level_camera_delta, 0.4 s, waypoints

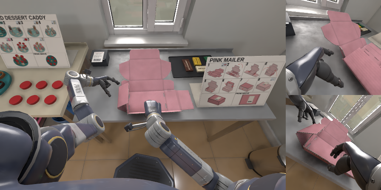R 27 578 276, -1 97 26, -5 -26 96, 29, tips 15 25 124, 24 69 125, 6 69 125, -10 40 66, -21 39 59. L -186 620 457, 70 63 -33, -30 -16 -94, 96, tips 15 12 123, 23 -104 125, 6 -107 125, -10 -40 66, -22 -39 60. Base. Head 10 57. Camera 1429, 0 84 55, 100 0 0

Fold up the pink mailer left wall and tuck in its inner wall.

R499511504500500500501t500499500i500501500m500501500l501499499 L513513501499500500499t500500500i500498499m500501500r500500499l500500499 B500500500
